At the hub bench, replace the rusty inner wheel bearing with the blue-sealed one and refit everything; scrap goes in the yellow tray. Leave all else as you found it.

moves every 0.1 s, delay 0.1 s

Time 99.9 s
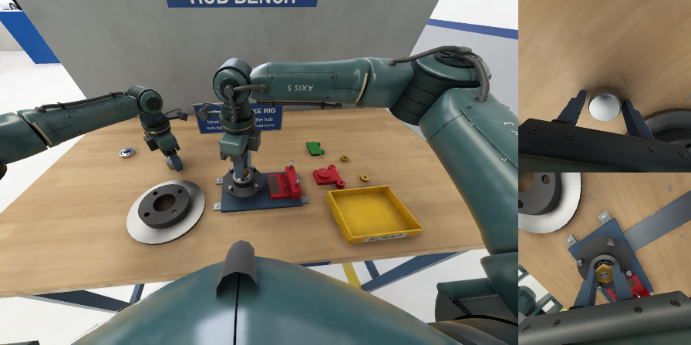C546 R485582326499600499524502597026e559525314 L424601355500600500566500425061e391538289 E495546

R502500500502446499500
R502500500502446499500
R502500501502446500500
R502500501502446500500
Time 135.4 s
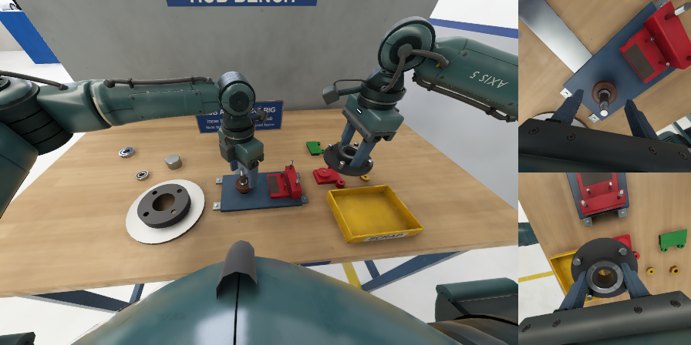C546 R550569326500600500490500599055e611531287 L485586327500600500566500425071e415529301 E495546

hold
hold
hold
hold
L500505500
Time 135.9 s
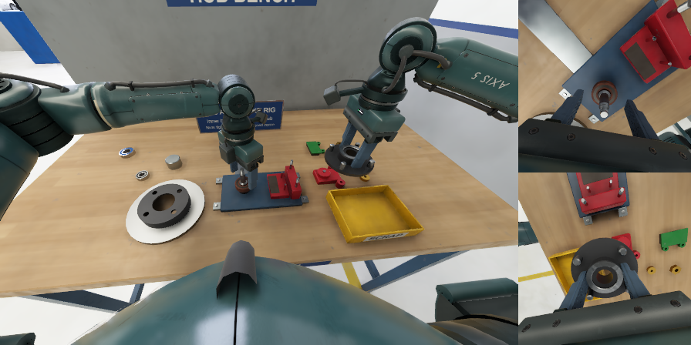C546 R550569326500600500490500599055e612531287 L485587327500600500566500425071e414530301 E495546

L500510500500500500489
L500514500
L500514500
L500513500
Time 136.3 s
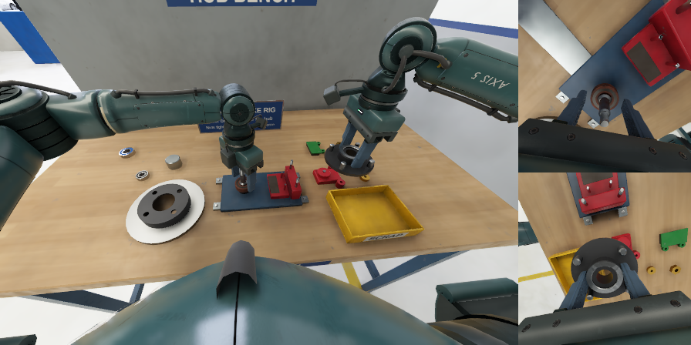C546 R550569326500600500490500599055e612531287 L485592327500600500566500425060e414532301 E495546

L500510500
L500506499
hold
hold
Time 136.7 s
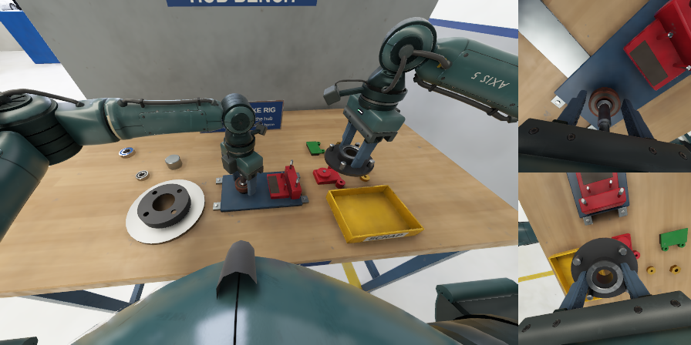C546 R550569326500600500490500599055e612531287 L485595327500600500566500425060e415534301 E495546

L500499500500500500476
hold
hold
hold
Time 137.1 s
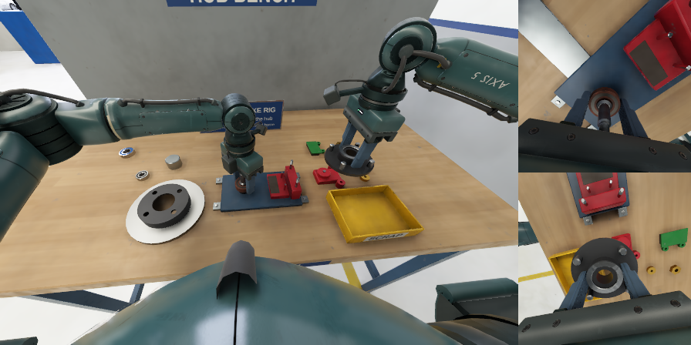C546 R550569326500600500490500599055e612531287 L485595327500600500566500425047e415534301 E495546

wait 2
L500496500
L500492500
L500489500e499491499
L500485500
R500497499 L501482500
